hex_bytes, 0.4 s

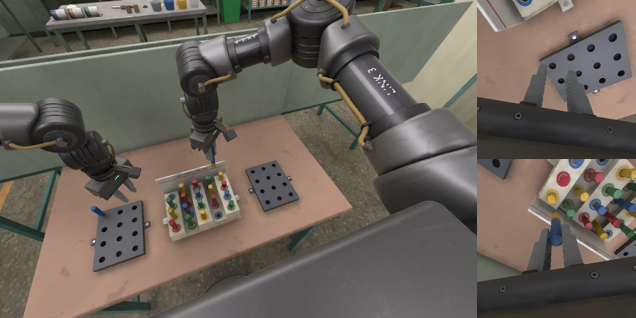R -89 472 391, 0 100 0, -38 0 -93, 16. L -345 531 280, 1 100 0, -35 0 -94, 27. Base. Camera 689, 0 79 62, 100 0 0

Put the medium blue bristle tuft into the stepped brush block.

4A4B62810800800800FFF4FE991844800800800C21800800800
